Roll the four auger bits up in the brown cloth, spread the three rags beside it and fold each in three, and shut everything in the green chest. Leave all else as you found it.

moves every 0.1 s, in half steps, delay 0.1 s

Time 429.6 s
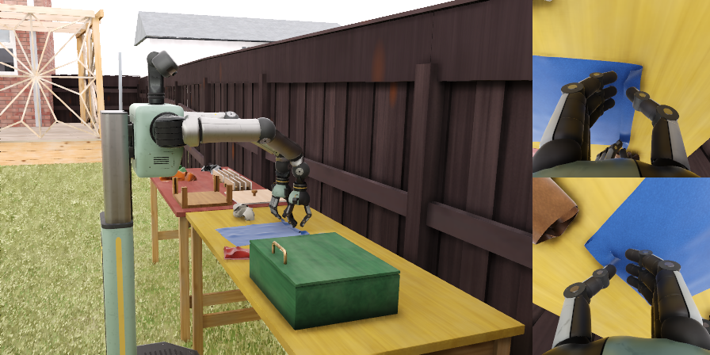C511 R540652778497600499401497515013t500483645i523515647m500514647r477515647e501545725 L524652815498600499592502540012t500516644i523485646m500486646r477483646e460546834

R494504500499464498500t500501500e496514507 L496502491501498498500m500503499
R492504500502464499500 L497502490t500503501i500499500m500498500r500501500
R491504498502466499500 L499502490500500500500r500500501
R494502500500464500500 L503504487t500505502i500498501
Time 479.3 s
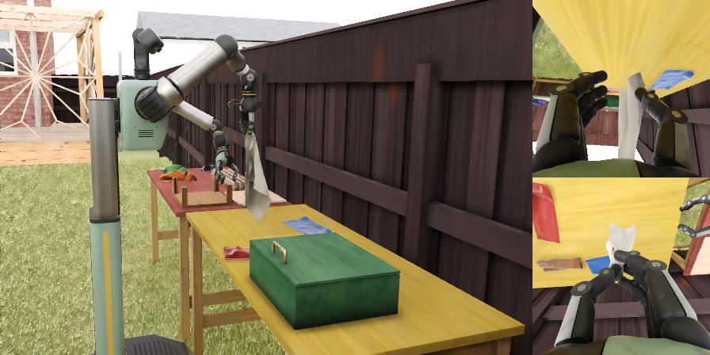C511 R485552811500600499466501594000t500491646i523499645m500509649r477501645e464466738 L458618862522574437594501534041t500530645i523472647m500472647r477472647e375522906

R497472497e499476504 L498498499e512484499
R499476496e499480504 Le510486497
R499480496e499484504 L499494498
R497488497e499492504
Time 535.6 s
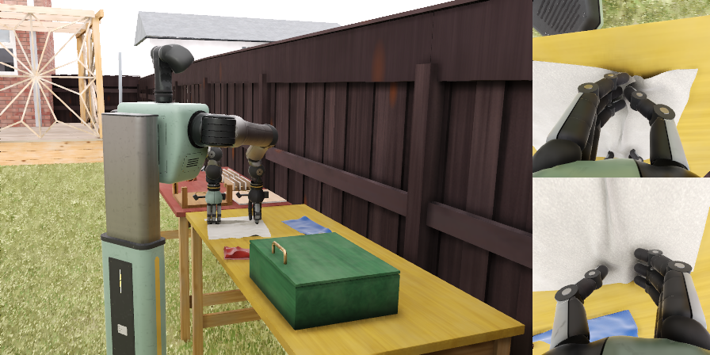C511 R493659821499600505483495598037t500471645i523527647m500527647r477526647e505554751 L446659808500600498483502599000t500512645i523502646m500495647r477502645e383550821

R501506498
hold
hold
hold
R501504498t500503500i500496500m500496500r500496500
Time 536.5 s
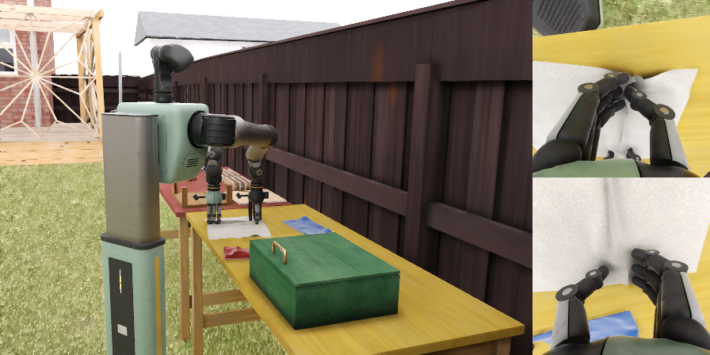C511 R493660820499600505483495598029t500474645i523522647m500521647r477521647e505554751 L446659808500600498483502599000t500512645i523502646m500495647r477502645e383550821

Rt500504500i500495500m500495500r500495500
R501504498t500505500i500495500m500495500r500495500
R501504496t500506500i500495500m500494500r500495500
Ri500495500m500495500r500495500
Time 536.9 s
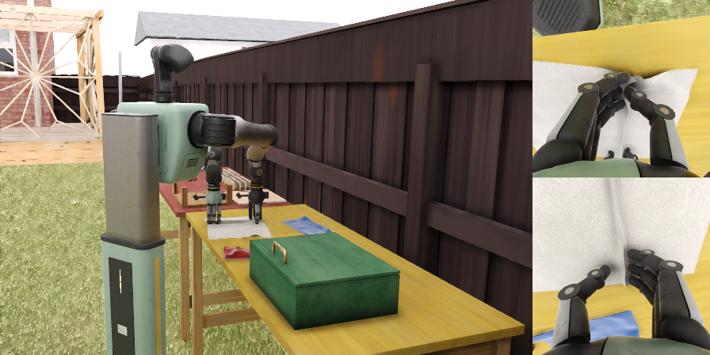C511 R493659819499600505483495598021t500477645i523516647m500515647r477516647e506554750 L446659808500600498483502599000t500512645i523502646m500495647r477502645e383550821

R501502498t500505500i500495500m500494500r500495500
R501504498t500506500i500494500m500494500r500495500
R501504496t500506500i500494500m500494500r500495500
Rt500506500i500494500m500494500r500495500
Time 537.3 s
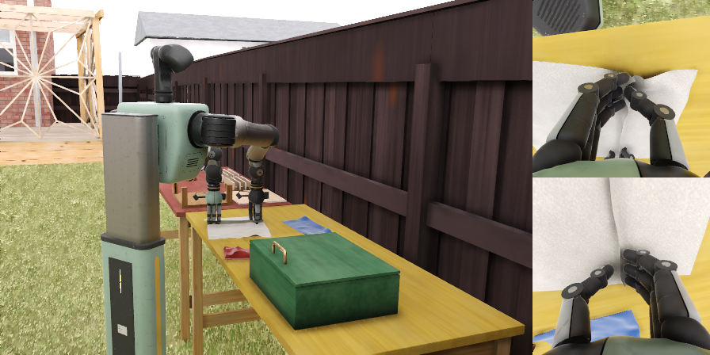C511 R494659819499600505483495598010t500481645i523510647m500509647r477510647e506554750 L446659808500600498483502599000t500512645i523502646m500495647r477502645e383550821

R501502496t500506500i500494500m500494500r500494500
Rt500506500i500494500m500494500r500494500
R501504496t500506500i500494500m500494500r500494500
Rt500506499m500495499r500495499
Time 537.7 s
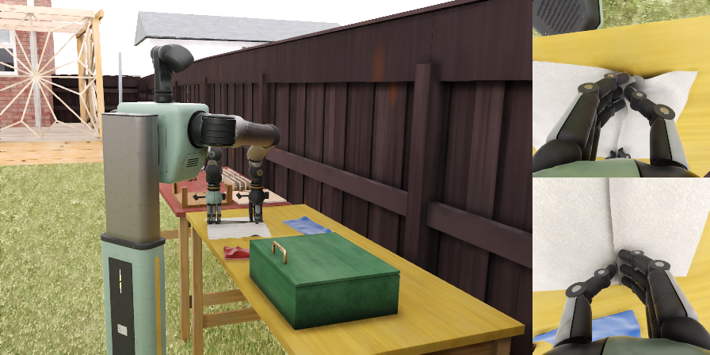C511 R494659818499600505483495598002t500485646i523503647m500505648r477504647e507554749 L446659808500600498483502599000t500512645i523502646m500495647r477502645e383550821

Rt500503499i500498499m500496498r500499499
Rt500507497i500497498m500494497r500497498
R499504496t500510496i500496498m500492497r500496499
Rt500511496m500491497r500496499
Ri500497499
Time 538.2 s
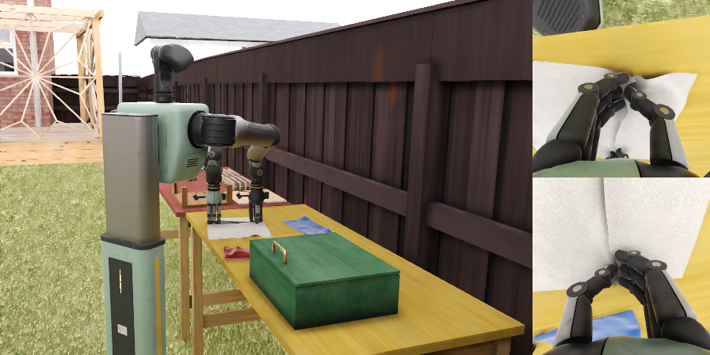C511 R494659818499600505483494598001t500486646i523499646m500505648r477500646e508554749 L446659808500600498483502599000t500512645i523502646m500495647r477502645e383550821

hold
R501504496
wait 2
R501482487500500500500 L499480490502500499500
R503460479502500499500 L501458481
R506450474504500501500 L506452476504500501500
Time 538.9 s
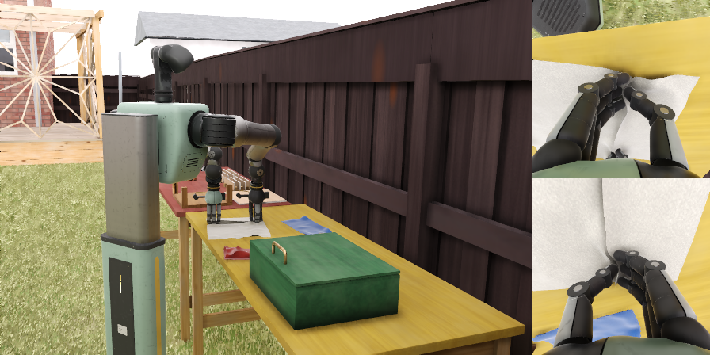C511 R494657817499600506483494598000t500487645i523498646m500505648r477499646e512551747 L446656807501600499484501599000t500512645i523503645m500495648r477502645e382548821

R506456469 L505458472
R506460467502500501500 L505462470502500501500
R504462468 L504462468504498501500
R505464465502500501500 L506464467
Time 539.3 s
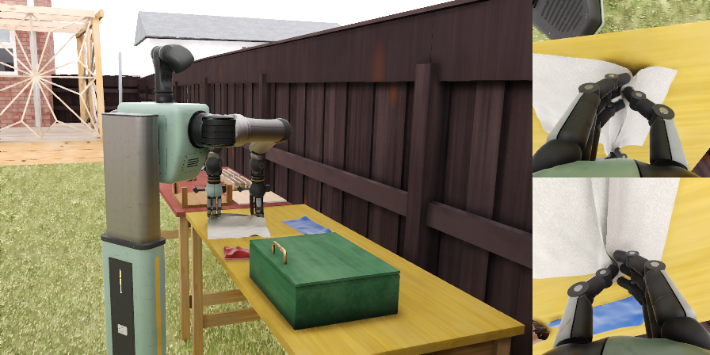C511 R495647811499600509483491598000t500487645i523498646m500505648r477499646e521546741 L447647802500600501483499599000t500511645i523504645m500494648r477502645e385543821

R507466463 L507466465502500501500
R506470459502500501500e532478471 L506470461502500501500e532460489
R506478459 L506476459504500501500e534458489
R507484457502500499500 L508482459e530476490
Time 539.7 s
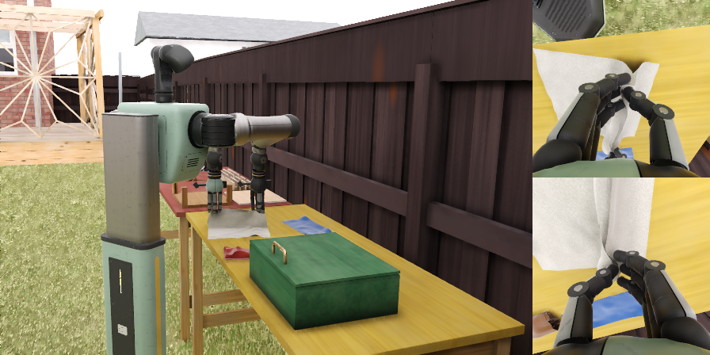C511 R496641804498599511483489598000t500487645i523498646m500505648r477499646e529541734 L449641794499600504483496598000t500511645i523504645m500494648r477502645e390536819

R507492457502500501500 L505492457502500501500e532492489
R505496457502500501500 L506496459e536488487
R507500455502500501500 L507498457504500501500e541482483
R507498455 L508498459e541484481
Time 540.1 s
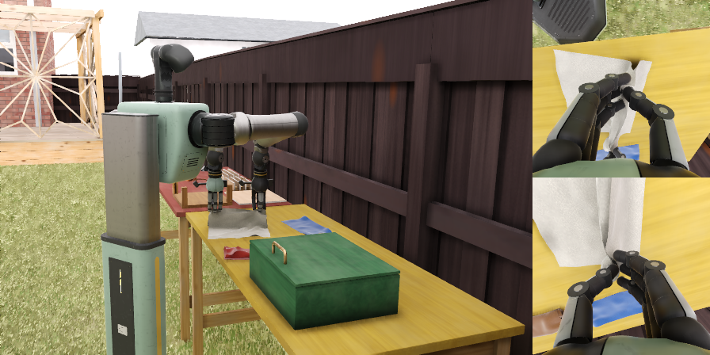C511 R498640794497599513483487598000t500487645i523498646m500505648r477499646e535540726 L450639784499600507483493598000t500511645i523504645m500494648r477502645e398533816

R507498455502500499500 L507498457504500499500e535496485
R507500457502500499500 L505500457
R505502457502500501500 L506502459502500501500
R504504460502500501500 L506504461504500501500
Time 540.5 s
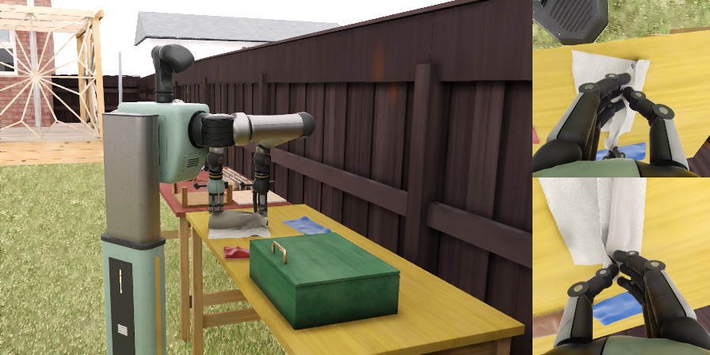C511 R500640785497599514483485597000t500487645i523498646m500505648r477499646e541540718 L452639776499600508483492598000t500511645i523504645m500494648r477502645e406533813

R506508459504500501500 L506508461504500501500e541494477
R504512460 L504514462e547486467
R504516462502500499500 L505518464504500501500
R503522464502500499500 L504520466
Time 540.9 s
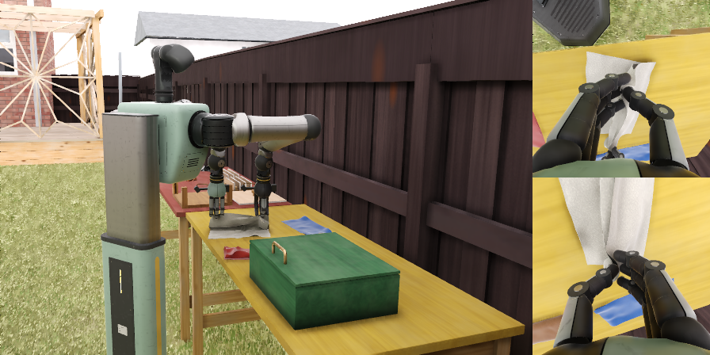C511 R501642777497599517483483597000t500487645i523498646m500505648r477499646e545542710 L454642768498599511483489598000t500511645i523504645m500494648r477502645e416532806

R504524468 L502522468502500499500
R503524470502500501500 L501524473504500499500
R502520475504500501500 L502522475
R502518475 L502518477502500501500
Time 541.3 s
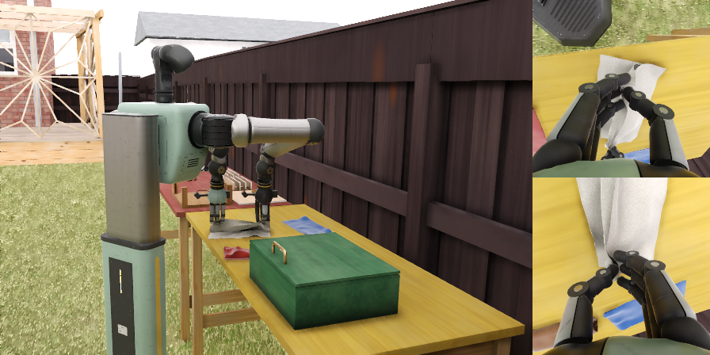C511 R502647770496598519483481597000t500487645i523498646m500505648r477499646e547546704 L455647762498599514483486597000t500511645i523504645m500494648r477502645e422536802

R503516479502500499500 L501514479504500501500
R499508490 L499508488
hold
hold
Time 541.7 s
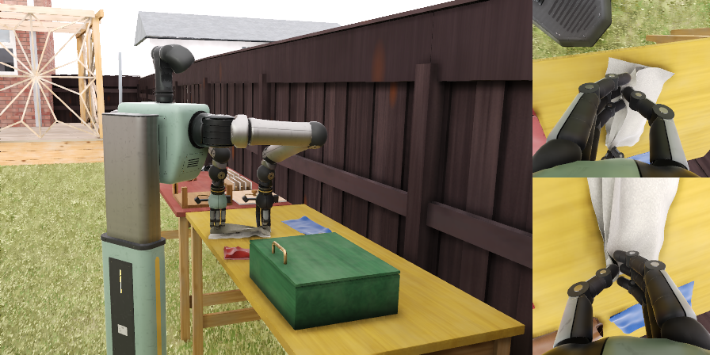C511 R503650767496598520483479596000t500487645i523498646m500505648r477499646e548547701 L455649758497599516483484597000t500511645i523504645m500494648r477502645e425538799

hold
R498500499
hold
L496500501
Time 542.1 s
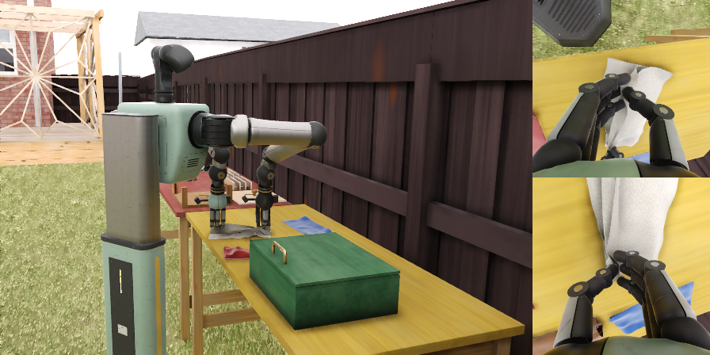C511 R503650767496598520483480596000t500487645i523498646m500505648r477499646e548547701 L455649759497599516483484597000t500511645i523504645m500494648r477502645e425538799

hold
hold
hold
L498498499
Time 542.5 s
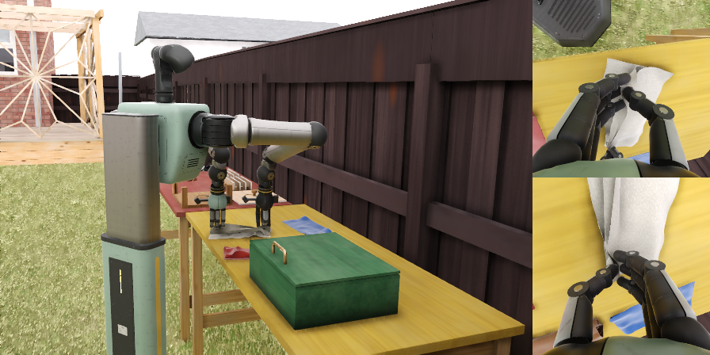C511 R503650767496598520483480596000t500487645i523498646m500505648r477499646e548547701 L455650759497599516483484597000t500511645i523504645m500494648r477502645e425539800

hold
hold
hold
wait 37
R499504496 L497506497
